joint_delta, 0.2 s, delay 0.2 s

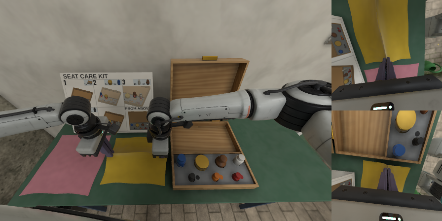R joints 87 3 -102 96 -94 78 -4, 360 59 50, 0 0 -100, -99 -14 0, 2. L joints 64 69 -80 130 74 -85 -22, 332 275 51, 0 0 -100, -99 -13 0, 2. Torso joints 367. Base. Head 8 46. Camera 150 12 537, 69 10 -72, 14 -99 0

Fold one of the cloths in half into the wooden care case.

R584513587518594583495498 L603500593521652376513498 B500500500 E500500
